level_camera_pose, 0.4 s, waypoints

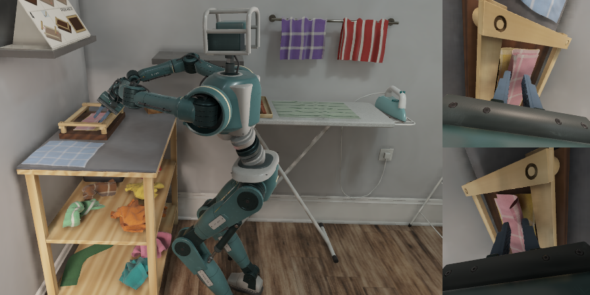R -560 583 1882, -65 76 1, 76 65 -1, 22. L -562 584 1718, -64 77 0, -77 -64 1, 22. Base. Camera 660, 1 39 92, 100 -3 0
R360646721435576501576565499022 L359646679436577500423436501022 B500500500

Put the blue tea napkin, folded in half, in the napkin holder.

R370634720435576501576565499022 L370634680436577500423436500022
